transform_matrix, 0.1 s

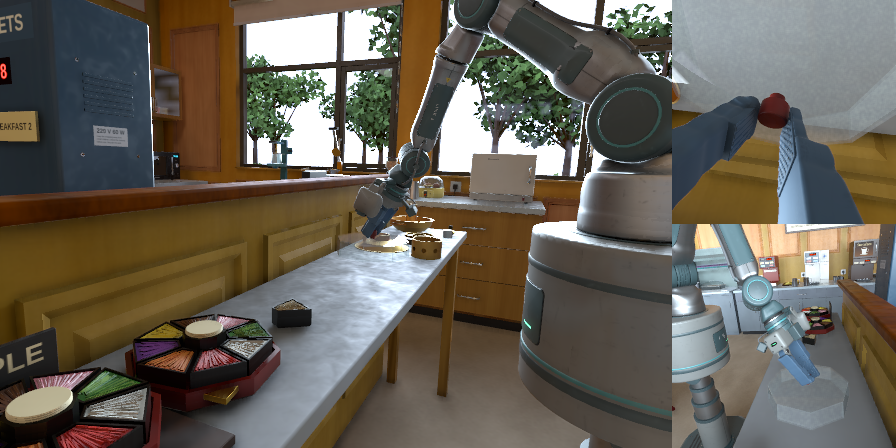R 556 -391 110, 51 -20 -83, 37 93 0, 23. Base. Camera 264 743 309, 32 -93 -15, -94 -33 3
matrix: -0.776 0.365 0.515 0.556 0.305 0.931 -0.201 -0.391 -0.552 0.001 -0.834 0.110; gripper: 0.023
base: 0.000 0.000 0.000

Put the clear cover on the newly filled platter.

matrix: -0.798 0.291 0.528 0.560 0.243 0.957 -0.159 -0.349 -0.551 0.001 -0.834 0.141; gripper: 0.018
